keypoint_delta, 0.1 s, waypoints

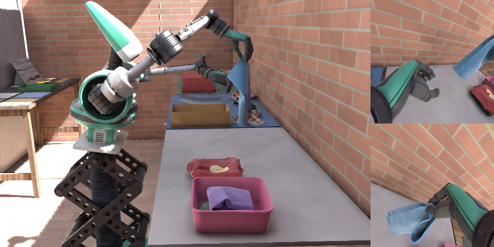R 253 152 1577, 25 97 -4, 96 -25 -14, 1, tips 19 36 126, 22 53 126, 6 51 126, -13 47 122, -27 49 109. L 185 331 1872, 2 57 -82, -100 8 4, 33, tips 15 -23 124, 21 -70 125, 4 -71 126, -13 -71 122, -28 -73 109. Base. Camera 600, -1 27 96, 100 2 0

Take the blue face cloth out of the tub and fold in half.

R500501502504499500495501502t502543477i496475488m499489494r500500499l500500500 L499501501497499499506498499t500501500i500500500m500499500r500500500l500500500 B500501500
